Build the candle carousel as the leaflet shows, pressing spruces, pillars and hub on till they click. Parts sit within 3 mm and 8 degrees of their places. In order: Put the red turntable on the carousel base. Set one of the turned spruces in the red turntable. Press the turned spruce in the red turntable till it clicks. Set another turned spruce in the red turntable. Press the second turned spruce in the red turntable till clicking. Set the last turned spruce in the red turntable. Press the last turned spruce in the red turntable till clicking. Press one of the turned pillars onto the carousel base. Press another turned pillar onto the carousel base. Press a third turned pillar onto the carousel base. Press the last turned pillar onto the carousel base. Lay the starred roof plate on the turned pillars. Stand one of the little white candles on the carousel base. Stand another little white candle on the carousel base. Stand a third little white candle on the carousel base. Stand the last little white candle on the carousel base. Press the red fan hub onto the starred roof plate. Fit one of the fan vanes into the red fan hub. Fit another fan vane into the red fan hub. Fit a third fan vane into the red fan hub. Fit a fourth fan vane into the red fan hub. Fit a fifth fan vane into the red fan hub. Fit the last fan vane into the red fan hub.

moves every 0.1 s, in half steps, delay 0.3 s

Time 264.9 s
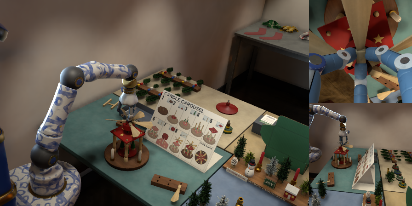C531 R489743612499600497599501487011t500487646i512507646m490507645e435663556

R500500500
hold
Rt501507497i493493496m502498499
Rt500502499i498497499m501499500
Rt500499500i501500500m499500500
Rt500499500i501501500m499501500
Rt500498500i502501500m498501500
Rt500498500m498502500
Ri502501500m498501500
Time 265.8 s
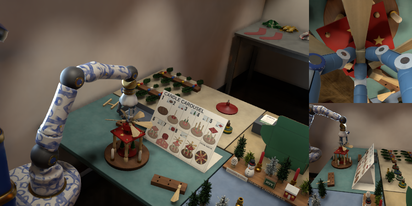C531 R489745613499600497599501487013t500485647i514508646m489507646e436663556

hold
R500498500i501500500
R500490500
R499480498t500499500m499501500
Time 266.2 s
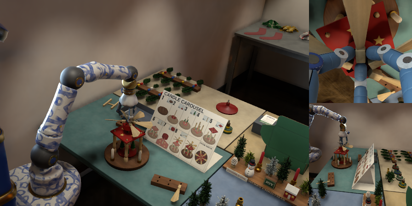C531 R489745613499600497599501487017t500483647i515509646m487508646e436663556

R500464497m498501501
R505452496t500499500i500501500
R516454485t500499500
R530464473500498500500
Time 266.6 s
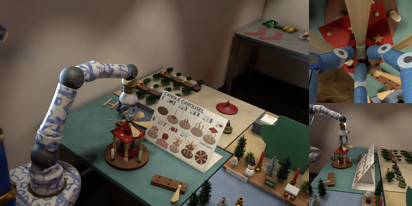C531 R489741612499600497599500487019t500482647i516509646m486508646e435663555

R549478456500494500500
R566492441503492500500m499500500
R576506431503492500500
R579516429502492499500
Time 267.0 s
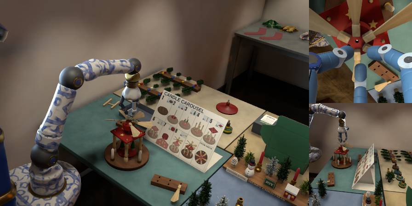C531 R494732608499600498599500489021t500481647i516510646m485509646e435662553

R579526429500490497500
R578532427502490499500
R576536428502490499500i501500500
R576540431500490497500
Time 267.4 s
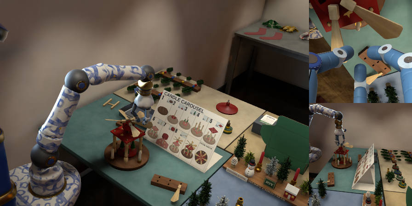C531 R511734593499600500600501495021t500481647i516510646m484509646e441663550

R574544435502490496500e550524480
R573548434503490498500e553528478
R573548434503490498500
R571554435502490499500
